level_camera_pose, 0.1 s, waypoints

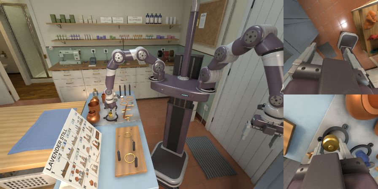R -257 675 889, -1 100 0, -82 -1 57, 52. L 541 468 419, 0 100 0, -86 0 50, 94. Base. Camera 1585, 0 48 88, 100 -1 0
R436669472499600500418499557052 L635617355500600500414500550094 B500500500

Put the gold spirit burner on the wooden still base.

R442666454500600500418500557042 L635617354500600500414500550094
